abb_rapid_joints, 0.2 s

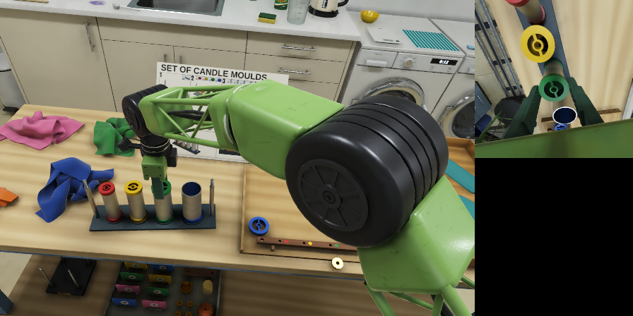R joints -13 50 67 0 63 -48, 1025 226 125, 0 0 -100, 88 -48 0, 49. Torso joints 570. Base. Camera 475 374 760, 60 -41 -68, -50 -86 8
MoveAbsJ [-13.2,50.3,66.8,0.0,63.1,-48.3], vmax, fine, tool0;
g_MoveTo 48.8;
Set_torso [570.1];
Set_base [0.0,0.0,0.0];

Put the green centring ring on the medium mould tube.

MoveAbsJ [-13.2,50.4,66.8,0.0,63.0,-48.3], vmax, fine, tool0;
g_MoveTo 61.9;
